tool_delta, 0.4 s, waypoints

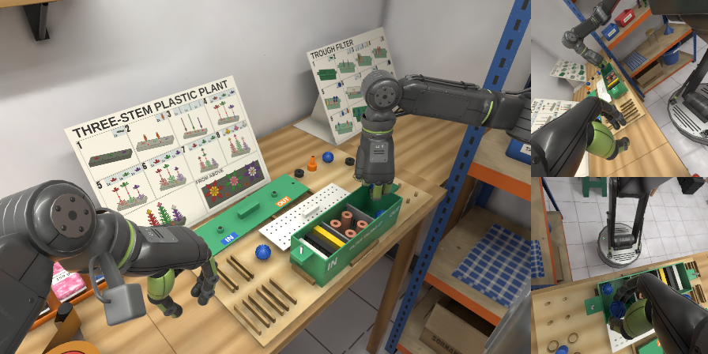R 250 494 651, 12 85 51, -4 52 -85, 28, tips 15 25 124, 24 68 125, 6 69 125, -10 43 56, -22 41 51. L -101 412 285, 1 100 0, -73 0 -68, 20, tips 15 -30 124, 24 -64 126, 6 -65 126, -10 -40 66, -21 -39 60. Base. Camera 614, 0 60 80, 100 0 0

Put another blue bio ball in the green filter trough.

R496512518508509499485t501508498i499496499m500496499r500499500l501499500 L501500500500500500499t500500500i500501500m500500500r500500500l500500500 B500500500
